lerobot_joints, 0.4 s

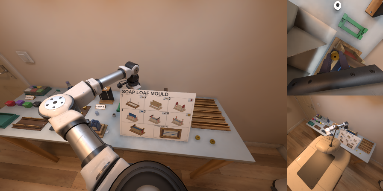R joints -62 98 90 98 82 89 11, 751 123 993, 0 0 -100, 72 70 0, 24. Torso joints 690. Base. Camera 253 8 1487, 73 7 -68, 10 -100 0
{"j1.pos": -62.5, "j2.pos": 98.0, "j3.pos": 90.3, "j4.pos": 97.5, "j5.pos": 82.3, "j6.pos": 88.8, "j7.pos": 10.9, "grip.pos": 22, "t1.pos": 689.9, "forward.pos": 0.0, "left.pos": 0.0, "turn_left.pos": 0.0}

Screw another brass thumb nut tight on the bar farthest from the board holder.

{"j1.pos": -62.4, "j2.pos": 96.0, "j3.pos": 88.7, "j4.pos": 97.2, "j5.pos": 83.7, "j6.pos": 90.8, "j7.pos": 50.1, "grip.pos": 33, "t1.pos": 689.9, "forward.pos": 0.0, "left.pos": 0.0, "turn_left.pos": 0.0}
